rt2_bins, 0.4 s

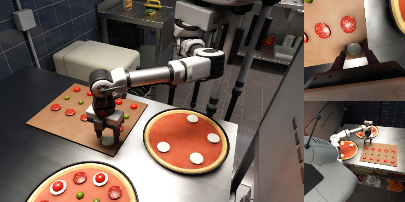R 792 172 40, 0 0 -100, -49 87 0, 56. Base. Camera 1020 640 614, -52 -58 -63, -76 64 4

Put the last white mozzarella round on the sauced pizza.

0 128 129 117 128 128 128 131 128 128 128
